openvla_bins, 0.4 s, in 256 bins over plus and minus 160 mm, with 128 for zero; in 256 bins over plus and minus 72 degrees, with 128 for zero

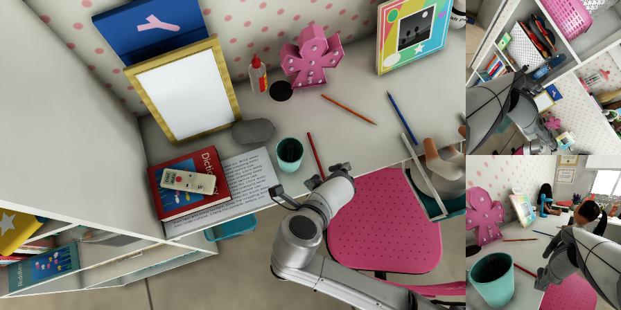R 213 42 781, 5 -22 97, 87 -47 -15, 12, tips 16 30 122, 18 71 123, 7 47 81, -11 43 72. L -196 303 153, 62 -71 34, 74 40 -54, 104, tips 9 10 133, 25 -112 135, 7 -113 135, -11 -113 131. Camera 1618, -14 -32 -94

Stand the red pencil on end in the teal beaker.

136 135 144 132 117 147 31 128 128 128 128 128 128 128 128 128 128 128 128 128 128 128 128 128 128 255 128 128 128 128 128 128 128 128 128 128 128 128
